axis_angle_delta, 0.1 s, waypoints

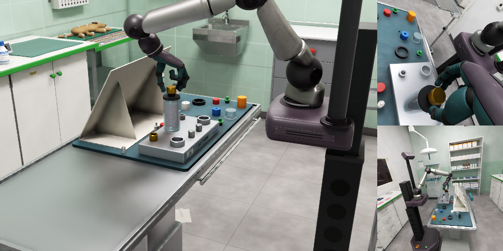R 468 150 205, 0 0 -100, -75 -66 0, 38, tips 14 20 124, 24 73 125, 7 73 125, -10 41 60, -22 40 55. Base. Camera -76 1448 635, 32 -87 -37, -94 -35 0

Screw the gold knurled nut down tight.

position: 0.0 -0.1 0.1; rotation: 0.00 0.00 1.00 14.0; gripper: 3.7; thumb: 0.0 0.0 0.0; index: 0.0 -0.1 0.0; middle: 0.0 0.0 0.0; ring: 0.0 0.0 0.2; little: 0.1 -0.1 0.3
base: 0.0 0.0 -0.1
